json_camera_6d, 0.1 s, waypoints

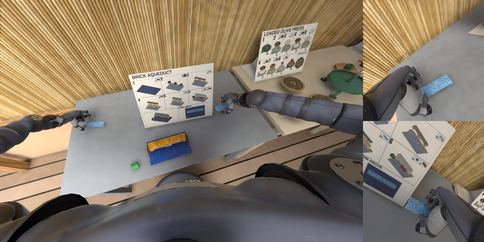R 244 -75 692, -9 51 85, -20 -85 49, 16, tips 17 25 107, 18 67 108, 6 46 63, -10 42 56, -22 42 51. L -548 13 713, 24 49 84, 0 87 -50, 24, tips 16 -20 106, 16 -75 107, 6 -44 74, -10 -40 66, -22 -39 59. Base. Head -8 60. Camera 1387, 0 -50 -87
{"right": {"position": [0.244, -0.075, 0.692], "rotation": [-0.977, 0.122, -0.177, -0.195, -0.851, 0.488], "gripper": 0.016, "thumb": [0.017, 0.025, 0.107], "index": [0.018, 0.067, 0.108], "middle": [0.006, 0.046, 0.063], "ring": [-0.010, 0.042, 0.056], "little": [-0.022, 0.042, 0.051]}, "left": {"position": [-0.548, 0.013, 0.713], "rotation": [0.970, -0.123, -0.208, 0.002, 0.865, -0.501], "gripper": 0.024, "thumb": [0.016, -0.020, 0.106], "index": [0.016, -0.075, 0.107], "middle": [0.006, -0.044, 0.074], "ring": [-0.010, -0.040, 0.066], "little": [-0.022, -0.039, 0.059]}, "base": [0.000, 0.000, 0.000], "head": [-0.139, 1.047]}

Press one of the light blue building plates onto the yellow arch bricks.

{"right": {"position": [0.199, -0.050, 0.669], "rotation": [-0.984, 0.082, -0.158, -0.151, -0.856, 0.495], "gripper": 0.001, "thumb": [0.017, 0.032, 0.104], "index": [0.018, 0.058, 0.105], "middle": [0.006, 0.044, 0.063], "ring": [-0.010, 0.041, 0.057], "little": [-0.021, 0.042, 0.051]}, "left": {"position": [-0.548, 0.012, 0.714], "rotation": [0.969, -0.135, -0.207, 0.014, 0.866, -0.500], "gripper": 0.027, "thumb": [0.016, -0.018, 0.107], "index": [0.016, -0.076, 0.108], "middle": [0.007, -0.044, 0.073], "ring": [-0.010, -0.040, 0.066], "little": [-0.021, -0.039, 0.059]}, "base": [0.000, 0.000, 0.001], "head": [-0.140, 1.032]}
